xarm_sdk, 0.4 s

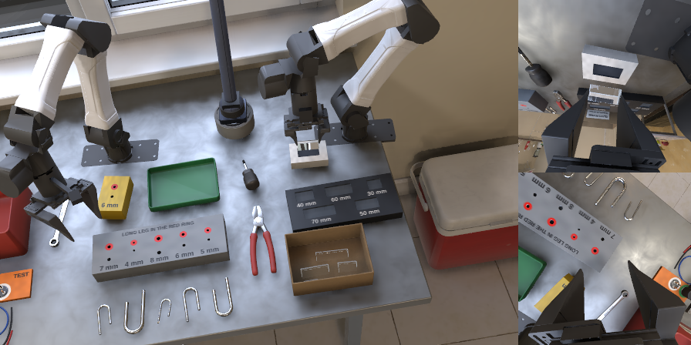R 344 -318 897, 35 20 -91, 76 -63 16, 75. L 132 179 858, 44 2 -90, 0 100 2, 49. Camera 1037 141 2008, -58 -6 -81, 4 99 -10
right.set_servo_cartesian([344.0, -318.4, 897.0, 170.3, -21.9, 54.1])
right.set_gripper_position(850)
left.set_servo_cartesian([131.6, 179.1, 858.4, 178.7, 26.4, 179.6])
left.set_gripper_position(557)

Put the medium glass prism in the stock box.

left.set_servo_cartesian([184.7, 179.8, 866.8, 180.5, 26.7, 181.1])
left.set_gripper_position(513)
